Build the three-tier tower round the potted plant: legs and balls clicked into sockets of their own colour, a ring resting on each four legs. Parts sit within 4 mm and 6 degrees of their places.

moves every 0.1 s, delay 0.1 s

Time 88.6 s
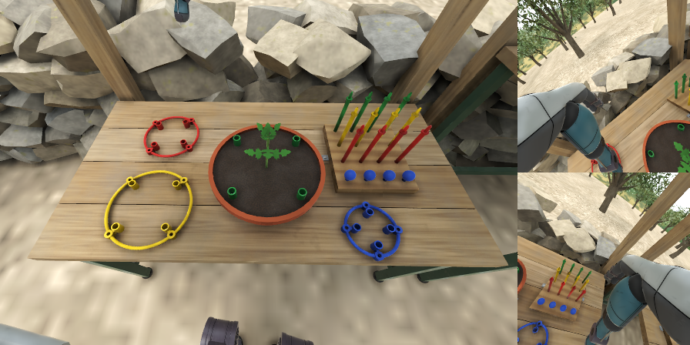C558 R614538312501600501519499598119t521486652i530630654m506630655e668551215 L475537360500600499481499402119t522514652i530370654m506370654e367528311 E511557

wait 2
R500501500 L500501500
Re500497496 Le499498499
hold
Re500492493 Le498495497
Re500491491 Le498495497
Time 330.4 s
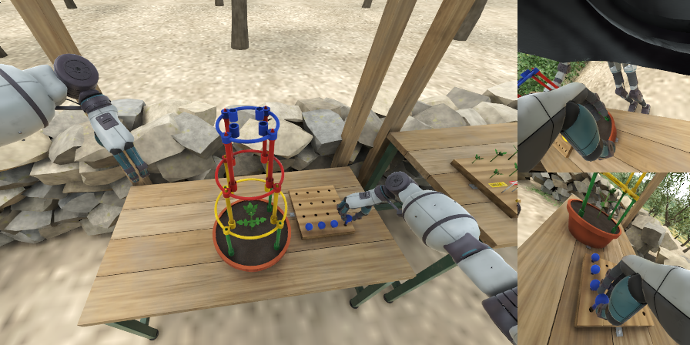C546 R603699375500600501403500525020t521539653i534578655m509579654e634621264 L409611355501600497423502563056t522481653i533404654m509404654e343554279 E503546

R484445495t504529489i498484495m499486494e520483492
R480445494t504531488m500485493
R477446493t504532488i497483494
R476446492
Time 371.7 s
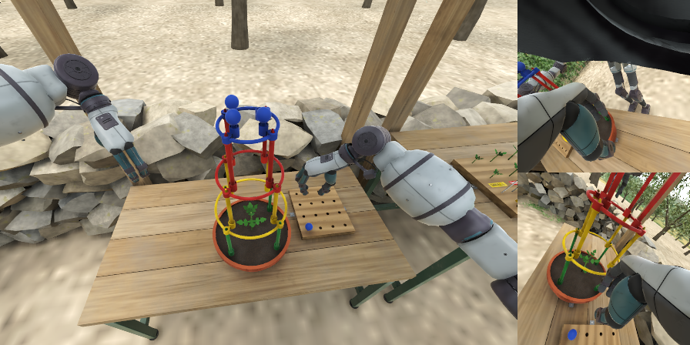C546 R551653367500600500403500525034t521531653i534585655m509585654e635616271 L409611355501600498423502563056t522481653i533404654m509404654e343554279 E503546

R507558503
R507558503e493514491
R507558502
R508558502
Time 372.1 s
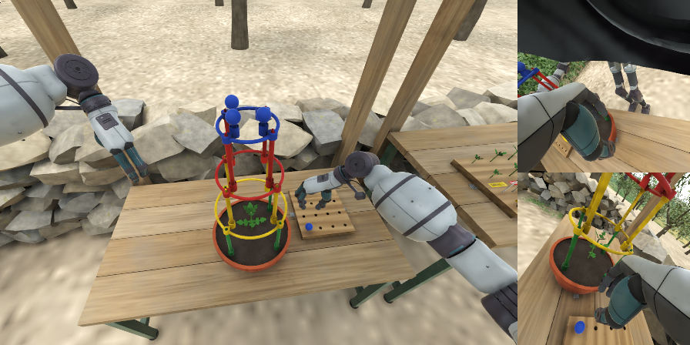C546 R554677369500600500403500525034t521531653i534585655m509585654e631622267 L409611355501600497423502563056t522481653i533404654m509404654e343554279 E503546

R509557503
R510552503
R510545502
R507532502
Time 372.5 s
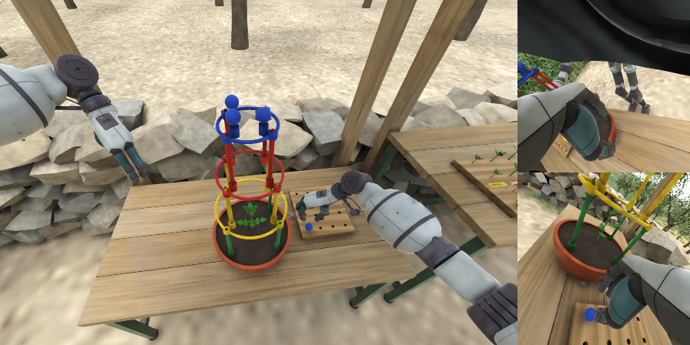C546 R558699370500600500403500524034t521531653i534585655m509585654e626628265 L409610355501600497423502563056t522481653i533404654m509404654e343554279 E503546

R505520501
R502509501
hold
hold
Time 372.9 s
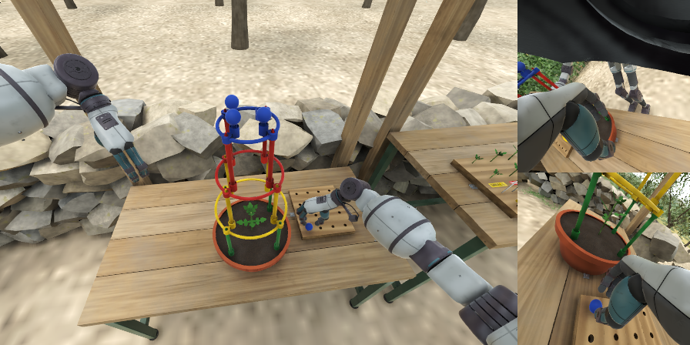C546 R560704370500600500403500525034t521531653i534585655m509585654e624630265 L409611355501600497423502563056t522481653i533404654m509404654e343554279 E503546

hold
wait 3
R500504500
R500509500
R500515500
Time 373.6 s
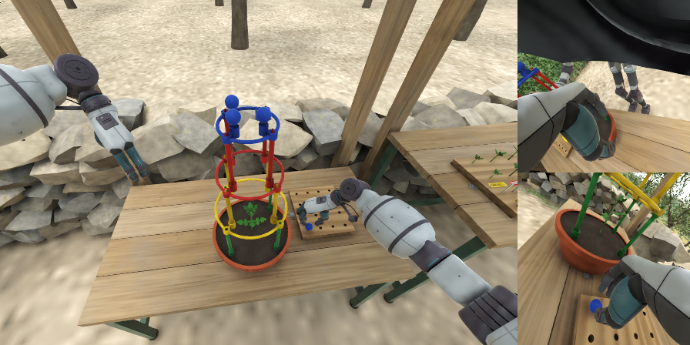C546 R560706370500600500403500525034t521531653i534585655m509585654e624630265 L409611355501600497423502563056t522481653i533404654m509404654e343554279 E503546

R501517500
R501516500
R500512500
R499506500
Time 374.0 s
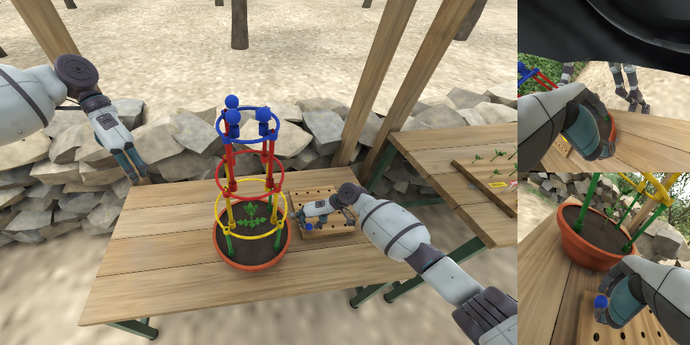C546 R560712370500600500403500525034t521531653i534585655m509585654e622632265 L409611355501600497423502563056t522481653i533404654m509404654e343554279 E503546

R499502500
hold
Rt500502500i500498500m500499500
Rt500505500i500495500m500495500
Ri500495500
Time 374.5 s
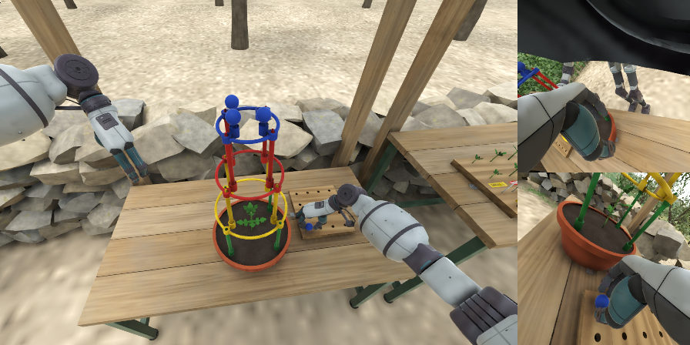C546 R560713370500600500403500525030t521533653i534583655m509584654e621632265 L409611355501600497423502563056t522481653i533404654m509404654e343554279 E503546

Rt500504500i500495500m500495500
Rt500504500i500495500m500495500
Rt500499500i500494500m500501500
Rt501506499i499497499m500498499
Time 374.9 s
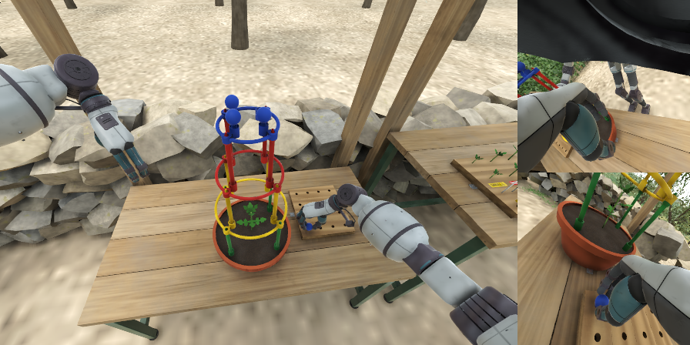C546 R560713370500600500403500525024t521534654i534577655m509579655e621632265 L409611355501600497423502563056t522481653i533404654m509404654e343554279 E503546

Rt502519494i498493497m500492496
Rt503525492i498491496m499489496
Ri498490496
R500499500i498488496m499489496
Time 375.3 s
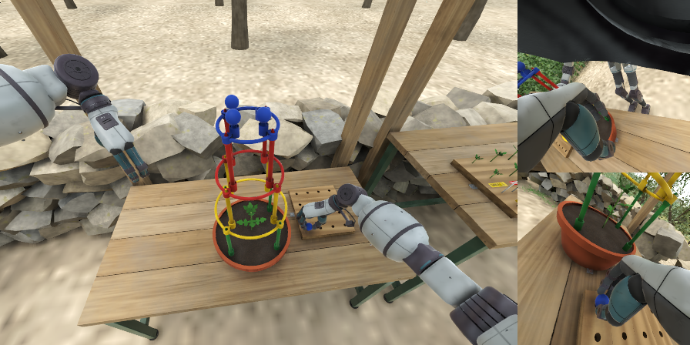C546 R560713370500600500403500525020t522538653i534578654m508579654e621632265 L409611355501600497423502563056t522481653i533404654m509404654e343554279 E503546

R500494500t502521494
R500486500
R500473501
R501462500
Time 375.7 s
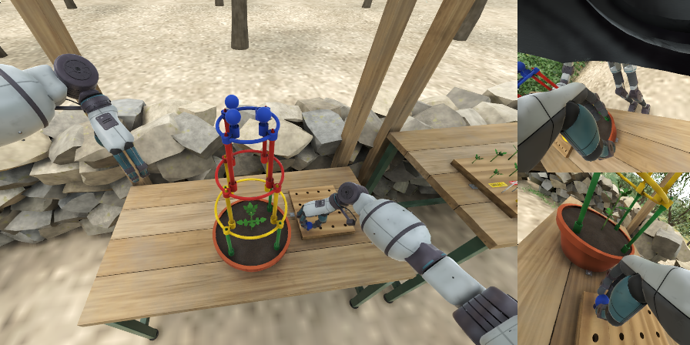C546 R560707370500600500403500525020t522538653i533577654m508578654e623631265 L409611355501600497423502563056t522481653i533404654m509404654e343554279 E503546

R501451500
R500446500t502524492i499487496m500488495e519481503
R499443500t502527490i498486495m500487494
R497442500t503530489i498485495m500485494
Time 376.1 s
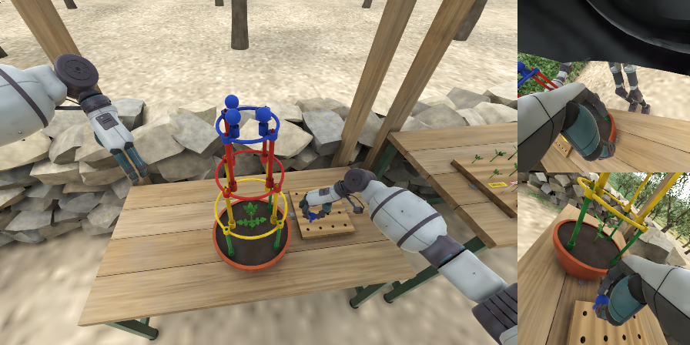C546 R560685370501600501403501525019t521538653i534576654m509579654e631623266 L409611355501600497423502563056t522481653i533404654m509404654e343554279 E503546

R494443500499500501500
R491443502
R490444503
R489444503
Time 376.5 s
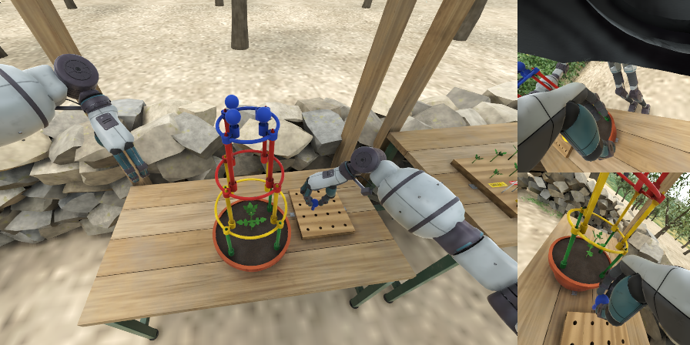C546 R556662371500600501403500525019t521538653i534576654m509579654e634617269 L409611355501600497423502563056t522481653i533404654m509404654e343554279 E503546

R489444503
R489443504
R489444504
R489444504
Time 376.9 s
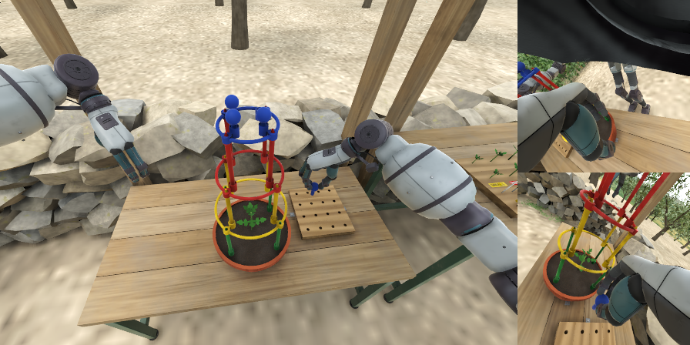C546 R552639372500600501403500525019t521538653i534576654m509579654e635611277 L409611355501600497423502563056t522481653i533404654m509404654e343554279 E503546

R489444504
R489444504
R489444504
R489444505
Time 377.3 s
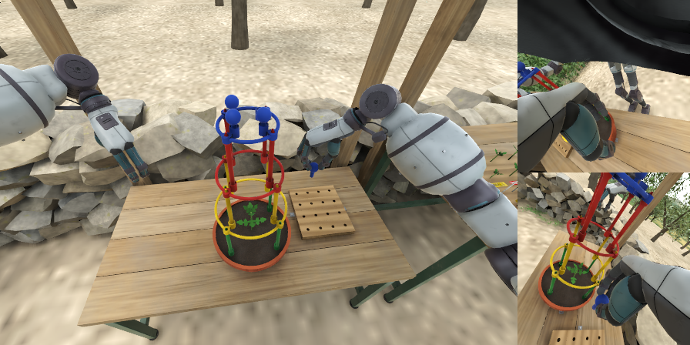C546 R547615373500600501403500525019t521538653i534576654m509579654e633603286 L409611355501600497423502563056t522481653i533404654m509404654e343554279 E503546

R488444504
R487444504e491474527
R487444504
R486444503
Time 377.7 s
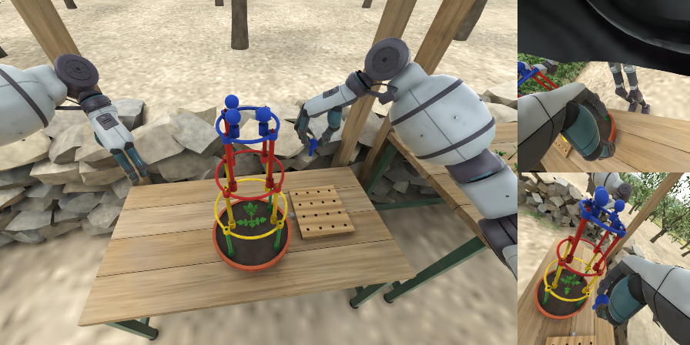C546 R542592375500600500403500525019t521538653i534576654m509579654e629593297 L409611355501600497423502563056t522481653i533404654m509404654e343554279 E503546

R484445502
R482445501
R478446501
R476449500500500499500
